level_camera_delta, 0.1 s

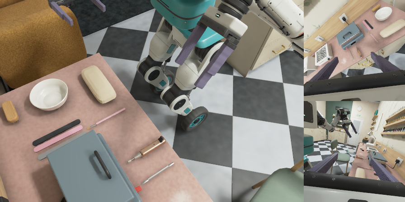R -236 558 766, 66 11 -74, -74 -6 -67, 128. L 104 496 438, -51 74 -44, -27 35 90, 128. Camera 791, 0 83 56, 100 0 0

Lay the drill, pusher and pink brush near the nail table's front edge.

R500500500 L494505499504498503500
